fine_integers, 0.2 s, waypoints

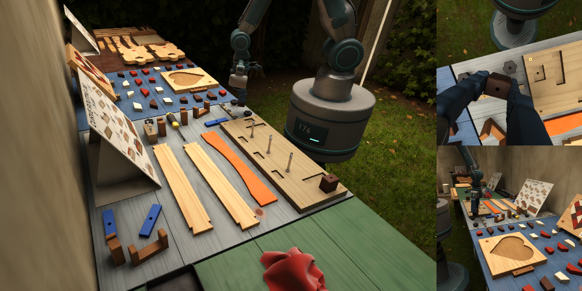R 270 -284 84, -8 8 -99, 80 60 -1, 39. Base. Camera 1156 344 597, -62 -53 -58, -66 75 3
26993,-28368,8443,-13656,-27124,-560,3868,0,0,0

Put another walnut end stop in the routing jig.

28454,-26523,9223,-17372,-25082,-884,0,6,-2,-1
